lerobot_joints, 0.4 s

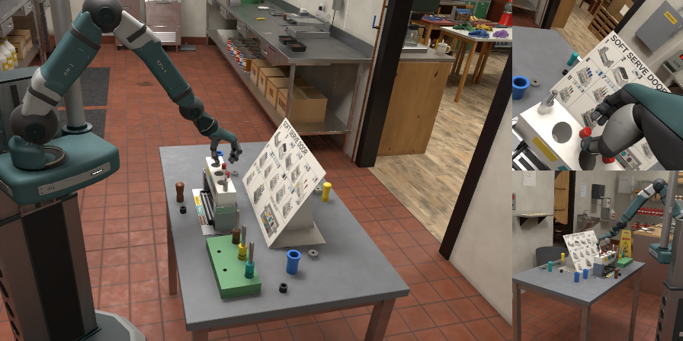R joints -66 29 117 -5 3, 268 506 1032, -1 4 -100, 44 90 3, 32, tips 15 23 125, 21 70 125, 4 71 125. Torso joints 748. Base. Camera 1157 -431 1714, -55 68 -49, 75 65 7
{"j1.pos": -65.9, "j2.pos": 29.3, "j3.pos": 117.1, "j4.pos": -5.1, "j5.pos": 2.6, "grip.pos": 34, "thumb_x.pos": 14.7, "thumb_y.pos": 23.0, "thumb_z.pos": 124.5, "index_x.pos": 21.2, "index_y.pos": 69.9, "index_z.pos": 125.5, "middle_x.pos": 3.8, "middle_y.pos": 70.6, "middle_z.pos": 125.4, "t1.pos": 748.0, "forward.pos": 0.0, "left.pos": 0.0, "turn_left.pos": 0.0}

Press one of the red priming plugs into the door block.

{"j1.pos": -65.8, "j2.pos": 28.8, "j3.pos": 116.2, "j4.pos": -2.8, "j5.pos": 0.2, "grip.pos": 34, "thumb_x.pos": 14.8, "thumb_y.pos": 23.1, "thumb_z.pos": 124.5, "index_x.pos": 21.2, "index_y.pos": 70.8, "index_z.pos": 125.4, "middle_x.pos": 3.8, "middle_y.pos": 70.4, "middle_z.pos": 125.3, "t1.pos": 748.0, "forward.pos": 0.2, "left.pos": 0.0, "turn_left.pos": 0.0}
